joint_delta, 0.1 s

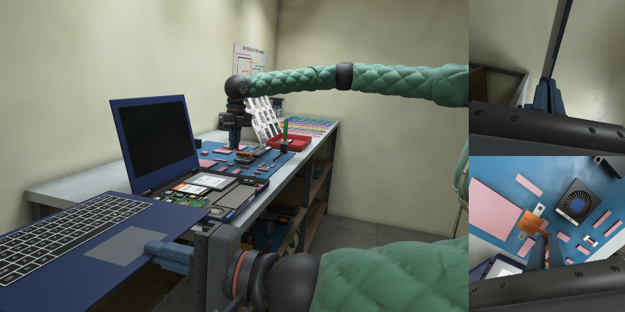R joints 93 38 -98 93 -88 83 -84, 843 -157 81, -1 1 -100, -66 -75 0, 7. L joints 62 97 -94 122 -58 -40 50, 654 613 89, 100 0 0, 0 0 100, 3. Torso joints 604. Base. Camera 392 999 343, 35 -91 -23, -93 -37 6

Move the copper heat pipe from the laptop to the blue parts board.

R495493505421499502430493 L500500499500494495505497 B500500500
